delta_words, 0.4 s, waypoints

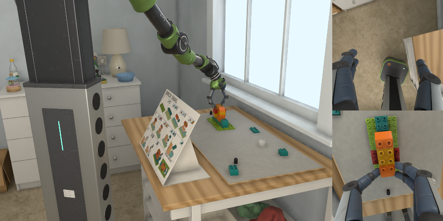R 269 526 1732, -4 98 -18, -98 -7 -18, 27, tips 0 -23 144, 12 21 146, -12 22 146. L -450 354 1764, -5 98 20, 100 6 -6, 126, tips 0 75 145, 12 -74 147, -12 -74 147. Base. Camera 634, -1 30 95, 100 4 0

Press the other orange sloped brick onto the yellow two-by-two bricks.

R up 25 tipaway 0 open 4t500499499i500501500m500502499 L right 1 B500500500
